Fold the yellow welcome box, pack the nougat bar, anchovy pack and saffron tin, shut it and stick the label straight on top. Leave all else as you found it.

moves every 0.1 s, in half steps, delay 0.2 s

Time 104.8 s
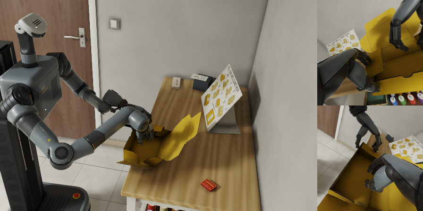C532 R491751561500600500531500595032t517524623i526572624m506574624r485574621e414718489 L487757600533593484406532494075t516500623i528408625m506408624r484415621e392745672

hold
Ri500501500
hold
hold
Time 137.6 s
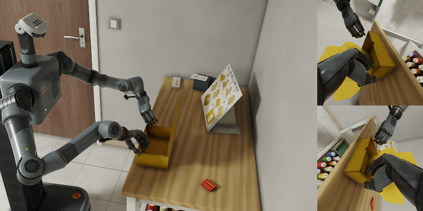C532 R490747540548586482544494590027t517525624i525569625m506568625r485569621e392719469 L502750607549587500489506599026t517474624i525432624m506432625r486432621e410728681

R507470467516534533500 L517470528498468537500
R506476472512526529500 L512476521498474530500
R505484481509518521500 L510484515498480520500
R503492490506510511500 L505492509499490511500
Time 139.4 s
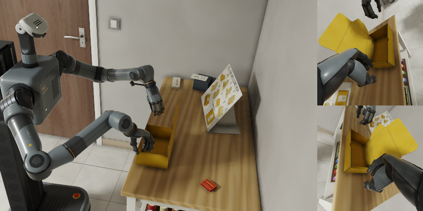C532 R487740531505599487578504562035t517521624i526573625m506573625r485573621e397714470 L501743618511599509451497587035t517479624i526427625m506427625r485427621e415722682

R441502503501550524500t500482500i502517500m500518500r498517500 L421498552502466516500t500518500i502483500m500483500r499484500
R441504503503552526500i501512500r499513500 L421500552504466518500t500516500i502484500m500484500r499485499
R443504502503550526500 L422498553505468516500r499489499e438500531
R440502499503550526500 L422498553505468516500
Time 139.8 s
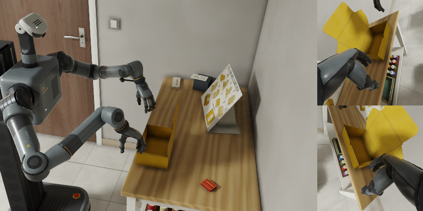C532 R475740532486599490593517534073t517502624i528592625m506592625r484591621e395716470 L485742628499599512434491575073t517498624i528408625m506408625r483409622e402722691

R439502500503550526500r500501500 L424498552504468518500r500498500
R442504500501548524500e497502500 L426498551504468515500
R454504503502538522500e500484490 L438500544503472513500
R466502502501528517500e503470485 L455500533503480510500
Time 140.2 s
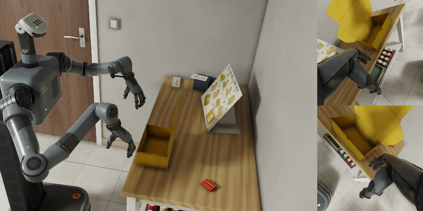C532 R461741532466594502594534498081t517498624i528595625m506596625r483595621e394717470 L468742640485598512420481557088t517506624i528401625m506401625r483400621e387722697

Re503478490 L477500516503490508500
R497500500500504503500 L494500505
R500500500
hold
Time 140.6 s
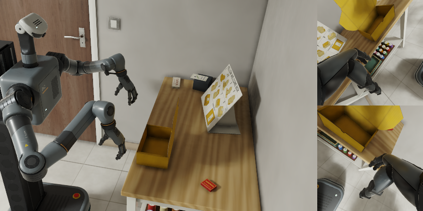C532 R455741532459591508589542482081t517498624i528595625m506596625r483595621e394713468 L460741645478597512415475546088t517506624i528401625m506401625r483401621e382722698

hold
B500500506
B500500517
B500500530
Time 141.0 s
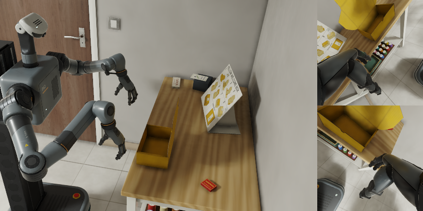C532 R455741533459591508589542482081t517498624i528595625m506596625r483595621e394713468 L460741646477597512415474546088t517506624i528401625m506401625r483401621e381722698

R501500502 L498500504 B500500542
B500500552
R500500503 B500500561
R500500503 B500500567
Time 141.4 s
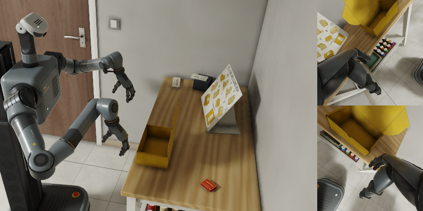C532 R460741546458591503590542493081t517498624i528595625m506596625r483595621e407713474 L451741659476597509410474536088t517506624i528401625m506401625r483401621e368722701

B500500572
L498500501 B500500576
B500500578
B500500578
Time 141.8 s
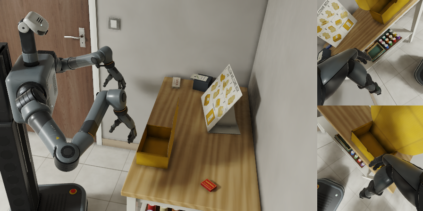C532 R465741567458591495590542509081t517498624i528595625m506596625r483595621e429713489 L436741676475597505405474519088t517506624i528401625m506401625r483401621e342722703

B500500575
B500500570
B500500563
B500500555
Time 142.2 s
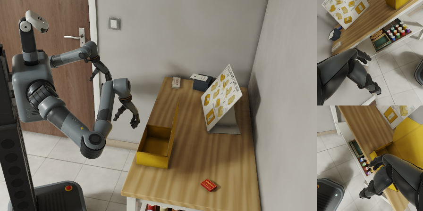C532 R465741595460591486586542530081t517498624i528595625m506596625r483595621e448713510 L412741694474597499403474496088t517506624i528401625m506401625r483401621e315722698

L502500499 B500500546
B500500535
B500500523
R500500497 L502498499 B501500511
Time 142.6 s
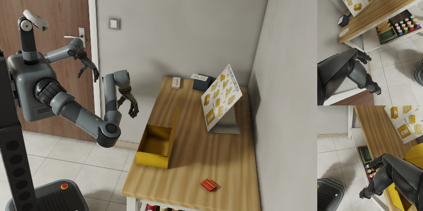C532 R462741613463591480580542543081t517498624i528595625m506596625r483595621e458713526 L393741703475597495405474481088t517506624i528401625m506401625r483401621e299722693

R502500496 L503498498 B504500505
B510500510
R503500500 B519500521
L501504504 B530501533
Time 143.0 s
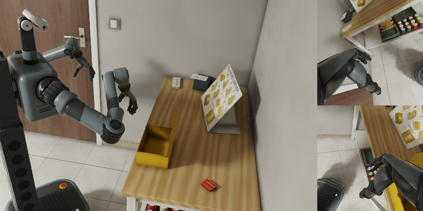C532 R462741617464591479578542546081t517498624i528595625m506596625r483595621e461713530 L390741705475597494406475478088t517506624i528401625m506401625r483401621e297722692

R503502508 B538501543
B546502551
R500502503 L500500503 B553503557
R498500501 B559503564
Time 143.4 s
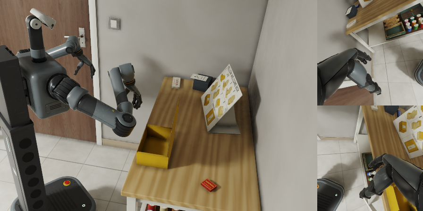C532 R470741642467591474572542555081t517498624i528595625m506596625r483595621e479713554 L388741720476597491409474466088t517506624i528401625m506401625r483401621e297722695

B563504567
B566505571
L498502501 B568505574
B568505572
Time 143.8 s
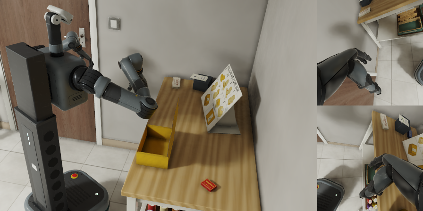C532 R476741683473591468559542569081t517498624i528595625m506596625r483595621e503713599 L380741743478597486418474448088t517506624i528401625m506401625r483401621e296722700

B568505570
B566505569
B562504565
B556504559
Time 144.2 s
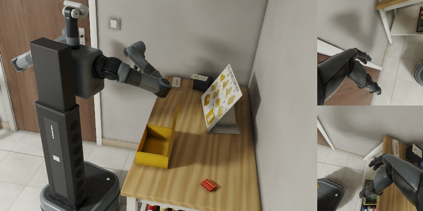C532 R474741723479591463545542579081t517498624i528595625m506596625r483595621e518713652 L368741763481597482430474434088t517506624i528401625m506401625r483401621e293722705

B550503552
B544502545
L500498497 B535502535
L502498499 B527501528
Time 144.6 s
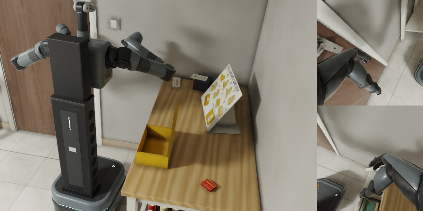C532 R465741759486591460530542585081t517498624i528595625m506596625r483595621e521713694 L353742779485597479443474422088t517506624i528401625m506401625r483401621e291722709

B517501517
R501498494 L502498496 B508501507
hold
L502496496
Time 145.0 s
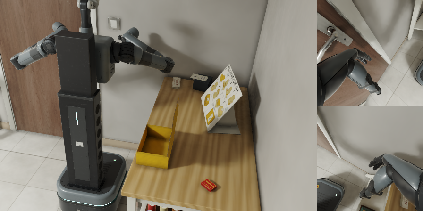C532 R460741774489590459524543587081t517498624i528595625m506596625r483595621e521713709 L347742786487597478449474418088t517506624i528401625m506401625r483401621e290722711

R502498499
hold
hold
hold
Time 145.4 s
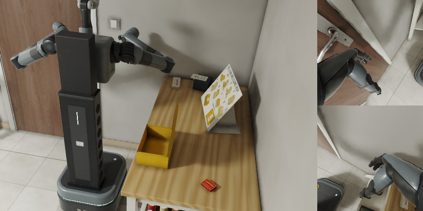C532 R460741773489591459524542588081t517498624i528595625m506596625r483595621e521713708 L348741786487597478449474418088t517506624i528401625m506401625r483401621e290722711

hold
hold
hold
R533498494500510497500e524472476 B500500500
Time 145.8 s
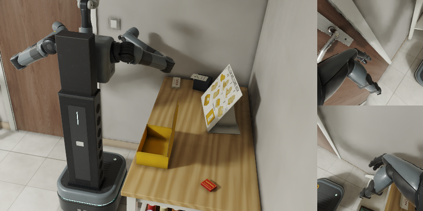C532 R460741773489591459523542588081t517498624i528595625m506596625r483595621e521713709 L347741786487597478449474418088t517506624i528401625m506401625r483401621e290722711

R570496486502522493500e543448451
R595492479504530492500
R607492477504534492500
R608494479504536492500
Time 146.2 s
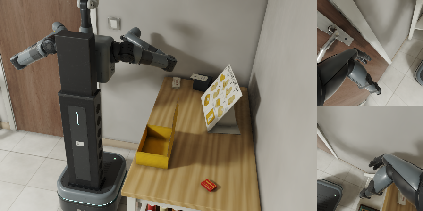C532 R469740772488592462534540585081t517498624i528595625m506596625r483595621e527705700 L347742786487597478449474418088t517506624i528401625m506401625r483401621e290722711

R608494479503536490500
R608492476503534490500
R608492476503534490500
R607494477503534490500
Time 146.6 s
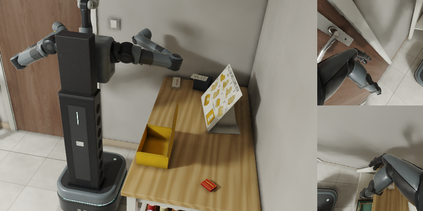C532 R496739766484594469560534572081t517498624i528595625m506596625r483595621e532696683 L347741786487597478449474418088t517506624i528401625m506401625r483401621e290722711

R608494476504536489500
R610494475504536489500
R608492476503534490500
R607494474503534490500
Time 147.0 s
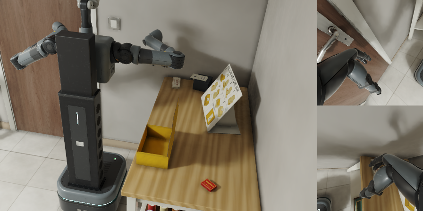C532 R516737762483595475577529557081t517498624i528595625m506596625r483595621e533687671 L347741786487597478449474418088t517506624i528401625m506401625r483401621e290722711

R607494474503536490500
R605496476501536489500
R607496477503536488500
R607500474504536489500
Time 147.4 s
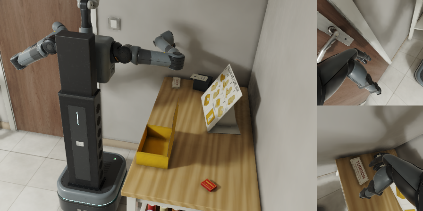C532 R539736757483597482591522535081t517498624i528595625m506596625r483595621e532688665 L347741786487597478449474418088t517506624i528401625m506401625r483401621e290722711

R606504473503536490500e499500496
R605506476501536489500e501488504
R602508478503536488500
R602510478504538489500
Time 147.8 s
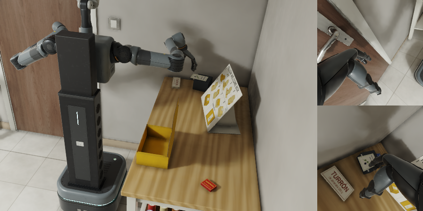C532 R565736752487599490599514506081t517498624i528595625m506596625r483595621e532688664 L347741785487597478449474418088t517506624i528401625m506401625r483401621e290722711

R604510477504538489500
R604512477503538488500e504518535
R604514480503538488500
R600514482504536489500
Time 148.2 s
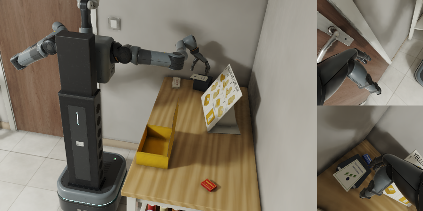C532 R588737747493600496597506477081t517498624i528595625m506596625r483595621e533689669 L347741786487597478449475418088t517506624i528401625m506401625r483401621e290722711

R600516482504536489500
R593524483503526490500
R583534486499516493500
R565538489499508496500
